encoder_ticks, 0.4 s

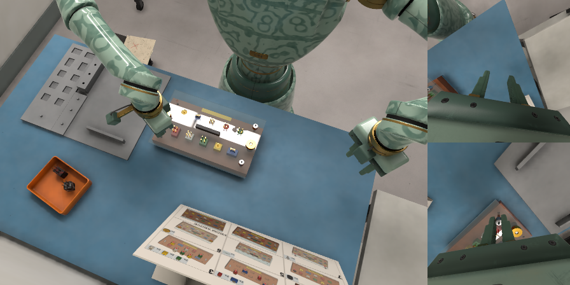R joints 110 39 -106 100 123 -94 121, 517 -186 904, 0 0 -100, -55 -83 0, 12. L joints 91 61 -70 110 135 -128 -130, 472 311 963, -1 0 -100, 69 72 -1, 40. Torso joints 256. Base. Camera 811 74 1671, -37 -13 -92, -31 95 -1
3300,2490,843,3185,3449,979,3430,12,3083,2744,1249,3302,3584,595,566,40,256,0,0,2048

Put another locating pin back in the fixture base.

3272,2488,841,3179,3417,1002,3422,0,3083,2743,1249,3300,3584,595,566,40,256,0,0,2048
